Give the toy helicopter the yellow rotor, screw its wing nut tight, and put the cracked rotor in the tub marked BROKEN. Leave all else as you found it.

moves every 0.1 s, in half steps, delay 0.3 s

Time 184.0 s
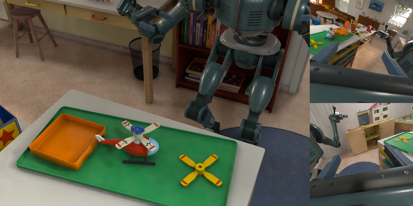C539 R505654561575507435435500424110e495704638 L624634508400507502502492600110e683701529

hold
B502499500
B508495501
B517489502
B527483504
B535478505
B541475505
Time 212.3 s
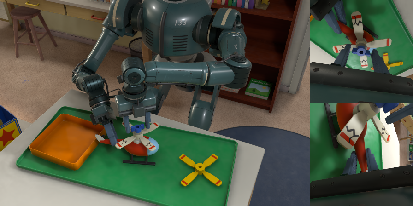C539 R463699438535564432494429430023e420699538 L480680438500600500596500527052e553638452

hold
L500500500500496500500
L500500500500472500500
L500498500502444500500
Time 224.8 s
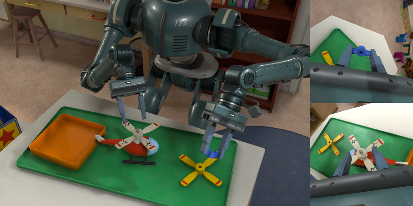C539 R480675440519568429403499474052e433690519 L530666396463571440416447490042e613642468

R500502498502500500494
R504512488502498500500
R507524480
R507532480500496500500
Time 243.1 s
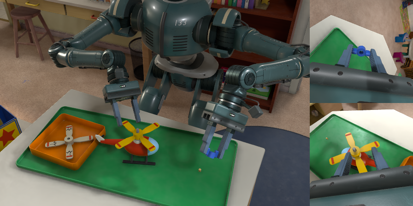C539 R474678441524562425411483458050e406665527 L530666396462571440416446490042e614642468

R462496517491474524500 L433500552524500485500
R464498515491472524500 L428500558526500485500
R464500515491472526500 L424500562528500483500
R470506513491472526500 L422498562528500483500e415466470
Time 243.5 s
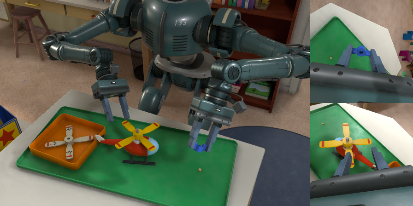C539 R466677445527562426426464443050e399661535 L521666404467579449413454484042e607639464

R476514509489472524496 L422498564528502483500e405464475
R482520505491474524500 L424498562528502483500
R490528502491472526500 L422498562528500483500
R496534498491472526500 L422498564528500483500
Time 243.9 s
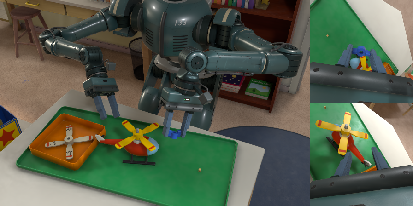C539 R459678448531562428447448433049e394659542 L505666417478591465408469476042e590633456

R500538496491474524500 L426500562528500485500
R504538494491474524500 L435502554526500485500
R504534494493478520500 L453510541522500487500
R504528496494482516500 L475524523516500492500
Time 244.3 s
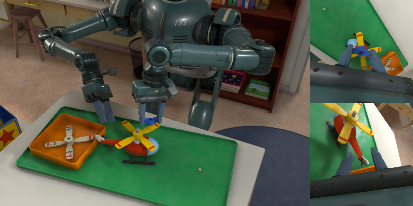C539 R457684448534563430472436429046e393659545 L488665431491598485405487472042e569628453

R502518498496488510500 L492528508510500496500
L500516500504500498500
R500502500
L500500500
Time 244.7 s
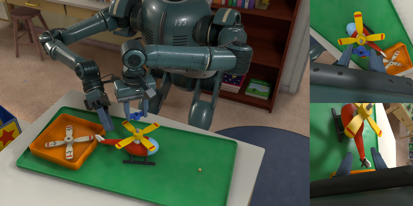C539 R458691447536564432493429430046e393661545 L480669438499600499404499471042e553628454

hold
R502504496500500500496
R508516486
R513526476
R517528472
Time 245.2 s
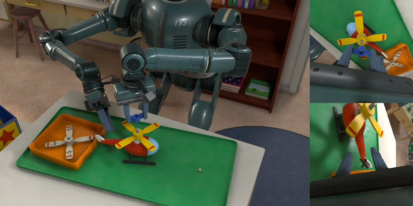C539 R458692447536564432494429430046e393661544 L480670438500600500404500471042e553629454

R515524474
R513524476
R509518480
R504510490
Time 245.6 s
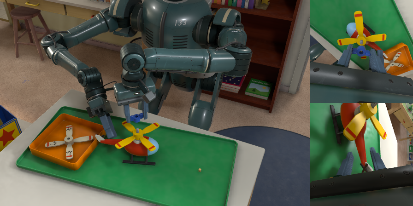C539 R460696442536564432494429430042e396664540 L480670438500600500404500471042e553629454

hold
hold
R500500500500500500476
hold
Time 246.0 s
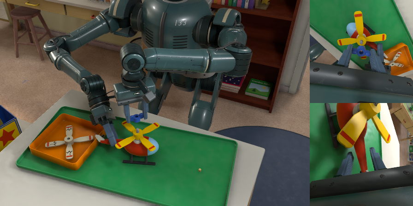C539 R462700438536564432494429430042e399666537 L480670438500600500404500471042e553629454

hold
hold
hold
hold
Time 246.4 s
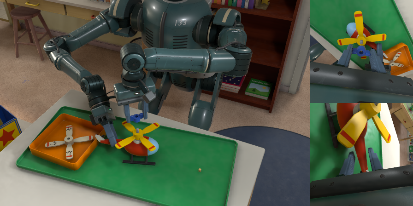C539 R462700438536564432494429430030e399666537 L480670438500600500404500471042e553629454

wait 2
L500502500
L500506500
L502510500
L502512498
L500512498
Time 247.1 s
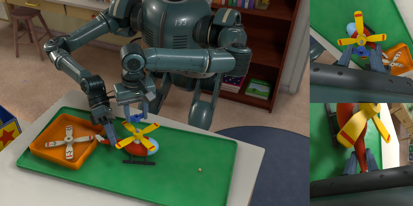C539 R462700438536564432494429430023e399666537 L480670438500600500404500471042e553629454

L500512500
L500510500
L500510500
L500512500
